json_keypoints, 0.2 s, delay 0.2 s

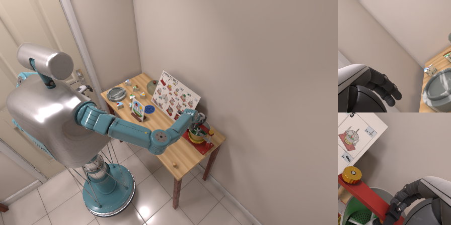R 506 -559 211, 1 1 -100, 95 -31 0, 72, tips 15 3 125, 24 90 125, 6 90 125. L 361 329 160, 48 7 -88, -87 -13 -48, 41, tips 15 -19 125, 24 -75 125, 7 -75 126. Base. Camera -248 -805 1211, 56 35 -75, 53 -85 0
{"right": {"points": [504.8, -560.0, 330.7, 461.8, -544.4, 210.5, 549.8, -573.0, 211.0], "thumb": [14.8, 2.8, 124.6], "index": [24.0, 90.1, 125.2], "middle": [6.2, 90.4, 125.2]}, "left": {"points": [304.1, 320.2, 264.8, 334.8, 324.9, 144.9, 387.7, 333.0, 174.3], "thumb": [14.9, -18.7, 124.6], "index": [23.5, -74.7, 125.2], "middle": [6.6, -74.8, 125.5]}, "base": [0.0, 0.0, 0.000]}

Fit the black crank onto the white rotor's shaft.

{"right": {"points": [504.9, -559.8, 330.7, 461.3, -544.2, 210.5, 550.4, -573.1, 211.0], "thumb": [14.8, 1.5, 124.5], "index": [24.1, 91.1, 125.2], "middle": [6.2, 91.4, 125.2]}, "left": {"points": [304.2, 320.3, 264.8, 334.9, 325.0, 144.9, 387.7, 333.1, 174.2], "thumb": [14.8, -18.9, 124.6], "index": [23.5, -74.3, 125.1]}, "base": [0.0, -0.2, 0.000]}
